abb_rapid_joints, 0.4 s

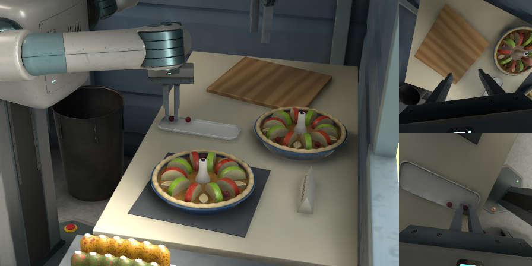R joints 99 -14 -104 107 -86 72 4, 345 197 22, 0 0 -100, -90 -44 0, 14. L joints 104 70 -84 107 -79 107 -97, 514 460 221, 0 0 -100, 69 -72 0, 80. Torso joints 633. Base. Camera 1140 -1304 958, -37 78 -51, 90 43 1
T_ROB_R: MoveAbsJ [98.5,-14.5,-103.7,106.7,-86.5,72.4,3.8], vmax, fine, tool0;
T_ROB_R: g_MoveTo 14.4;
T_ROB_L: MoveAbsJ [104.4,70.0,-83.7,106.8,-79.5,107.4,-97.4], vmax, fine, tool0;
T_ROB_L: g_MoveTo 79.8;
Set_torso [633.5];
Set_base [0.0,0.0,0.0];

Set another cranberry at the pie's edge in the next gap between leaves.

T_ROB_R: MoveAbsJ [100.2,-13.6,-101.6,107.4,-84.8,73.4,3.5], vmax, fine, tool0;
T_ROB_R: g_MoveTo 13.2;
